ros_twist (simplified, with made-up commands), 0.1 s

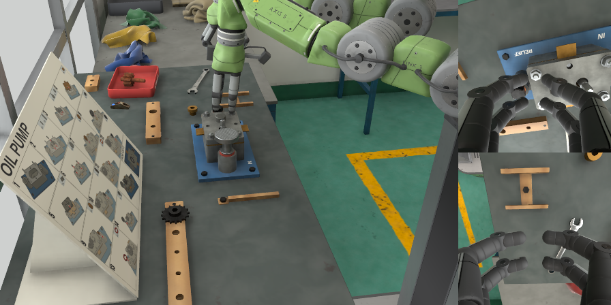R 445 -433 110, 0 0 -100, 100 1 0, 18, tips 18 -17 131, 18 17 130, -18 17 130, -18 -17 130. L 477 -167 96, 10 -2 -100, 22 98 0, 16, tips 18 16 147, 18 -16 146, -18 -16 147, -18 16 147. Base. Camera 584 834 606, -10 -84 -54, -99 12 -2

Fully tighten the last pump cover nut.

right_twist: {linear: {x: 0.000, y: 0.000, z: 0.000}, angular: {x: 0.00, y: 0.00, z: 0.00}}
right_gripper: {position: 0.018}
right_thumb: {thumb_x: 0.000, thumb_y: 0.000, thumb_z: 0.000}
right_index: {index_x: 0.000, index_y: 0.000, index_z: 0.000}
right_middle: {middle_x: 0.000, middle_y: 0.000, middle_z: 0.000}
right_ring: {ring_x: 0.000, ring_y: 0.000, ring_z: 0.000}
left_twist: {linear: {x: -0.005, y: 0.006, z: -0.029}, angular: {x: -0.01, y: 0.02, z: -0.06}}
left_gripper: {position: 0.016}
left_thumb: {thumb_x: 0.000, thumb_y: 0.000, thumb_z: 0.000}
left_index: {index_x: 0.000, index_y: 0.000, index_z: 0.000}
left_middle: {middle_x: 0.000, middle_y: 0.000, middle_z: 0.000}
left_ring: {ring_x: 0.000, ring_y: 0.000, ring_z: 0.000}
cmd_vel: {linear: {x: 0.000, y: 0.000}, angular: {z: 0.00}}
